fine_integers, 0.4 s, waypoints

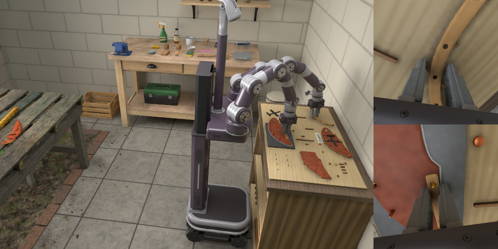R 370 33 41, 0 0 -100, 100 10 0, 15. L 594 295 31, 8 3 -100, 93 36 9, 30. Base. Camera -7 -1654 1097, -12 84 -53, 99 15 1
37029,3328,4059,21086,23273,61,1478,59373,29506,3142,17448,25504,1152,3003,0,0,0

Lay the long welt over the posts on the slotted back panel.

37035,3296,4078,21087,23272,62,2978,59387,29479,3112,17451,25506,1150,3,4,-8,-1
